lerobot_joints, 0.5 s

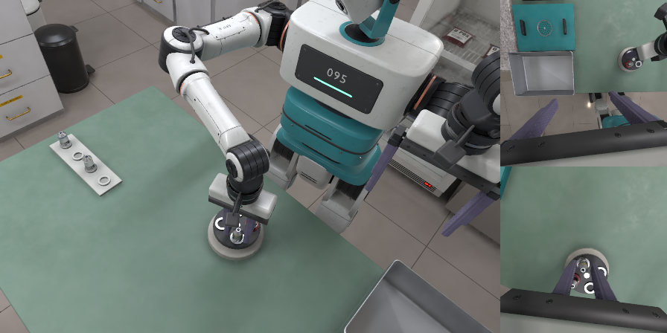R joints 99 10 -100 80 -80 84 -124, 480 -3 79, 0 0 -100, 23 -97 0, 36. L joints 138 51 -101 101 125 -110 53, 372 260 333, 0 0 -100, 0 -100 0, 128. Torso joints 378. Base. Camera 830 198 824, -55 -31 -78, -59 80 10
{"right_j1.pos": 99.0, "right_j2.pos": 10.0, "right_j3.pos": -99.6, "right_j4.pos": 80.4, "right_j5.pos": -79.8, "right_j6.pos": 83.5, "right_j7.pos": -124.4, "right_grip.pos": 28, "left_j1.pos": 138.5, "left_j2.pos": 51.2, "left_j3.pos": -101.3, "left_j4.pos": 100.6, "left_j5.pos": 125.3, "left_j6.pos": -110.4, "left_j7.pos": 52.8, "left_grip.pos": 100, "t1.pos": 377.7, "forward.pos": 0.0, "left.pos": 0.0, "turn_left.pos": 0.0}

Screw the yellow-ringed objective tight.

{"right_j1.pos": 99.1, "right_j2.pos": 9.9, "right_j3.pos": -99.8, "right_j4.pos": 80.4, "right_j5.pos": -79.8, "right_j6.pos": 83.5, "right_j7.pos": -123.3, "right_grip.pos": 0, "left_j1.pos": 138.5, "left_j2.pos": 51.2, "left_j3.pos": -101.3, "left_j4.pos": 100.6, "left_j5.pos": 125.3, "left_j6.pos": -110.4, "left_j7.pos": 52.8, "left_grip.pos": 100, "t1.pos": 377.7, "forward.pos": -0.2, "left.pos": 0.0, "turn_left.pos": 0.0}
